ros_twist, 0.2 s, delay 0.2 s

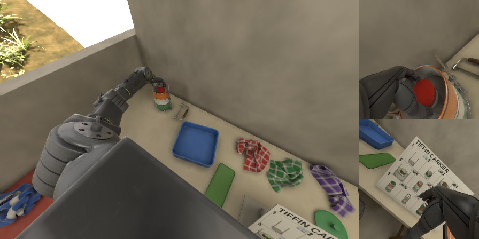R 60 -400 988, 0 0 -100, 100 0 0, 81, tips 13 -10 103, 18 89 104, 3 90 105, -11 90 102, -24 88 86. L 578 535 965, 0 0 -100, -100 2 0, 56, tips 12 -3 104, 20 -72 105, 6 -71 105, -9 -35 47, -18 -35 43. Base. Head 35 55. Camera 111 42 1543, 47 33 -82, 57 -82 0

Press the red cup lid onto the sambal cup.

right_twist: {linear: {x: 0.000, y: 0.000, z: 0.000}, angular: {x: 0.00, y: 0.00, z: 0.00}}
right_gripper: {position: 0.081}
right_thumb: {thumb_x: 0.000, thumb_y: 0.000, thumb_z: 0.000}
right_index: {index_x: 0.000, index_y: 0.000, index_z: 0.000}
right_middle: {middle_x: 0.000, middle_y: 0.000, middle_z: 0.000}
right_ring: {ring_x: 0.000, ring_y: 0.000, ring_z: 0.000}
right_little: {little_x: 0.000, little_y: 0.000, little_z: 0.000}
left_twist: {linear: {x: -0.001, y: 0.002, z: -0.013}, angular: {x: 0.00, y: 0.00, z: 0.00}}
left_gripper: {position: 0.041}
left_thumb: {thumb_x: 0.000, thumb_y: 0.000, thumb_z: 0.000}
left_index: {index_x: 0.000, index_y: 0.000, index_z: 0.000}
left_middle: {middle_x: 0.000, middle_y: 0.000, middle_z: 0.000}
left_ring: {ring_x: 0.000, ring_y: 0.000, ring_z: 0.000}
left_little: {little_x: 0.000, little_y: 0.000, little_z: 0.000}
cmd_vel: {linear: {x: 0.000, y: 0.000}, angular: {z: 0.00}}
head: {pan: 0.00, tilt: 0.00}
